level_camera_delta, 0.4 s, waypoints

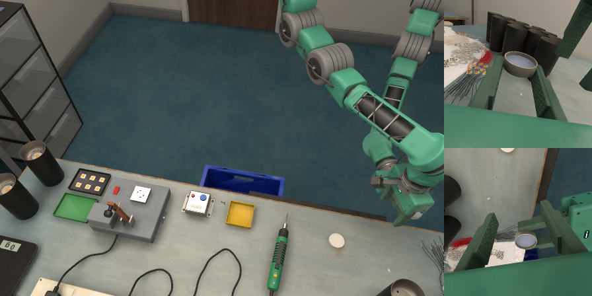R 437 813 414, 1 100 0, -13 0 99, 66. L 506 841 413, 13 0 -99, -99 0 -13, 41. Base. Camera 1751, -1 79 61, 100 1 0

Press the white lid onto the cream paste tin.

R418551491 L500500500500500500491 B500500500
